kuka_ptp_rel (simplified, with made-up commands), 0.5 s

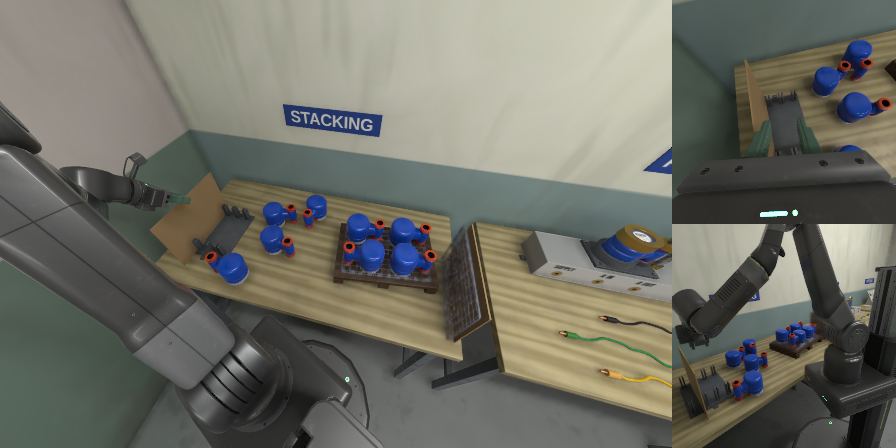R joints 0 37 94 -55 52 -67, 588 -186 268, 16 -65 -74, -97 -23 -1, 36. Torso joints 443. Base. Head -53 49. Camera -121 -62 751, 39 -52 -76, -80 -60 0

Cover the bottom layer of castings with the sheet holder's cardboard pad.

PTP_REL {A1 -1.46, A2 3.94, A3 -4.09, A4 -2.63, A5 -3.33, A6 -3.24}
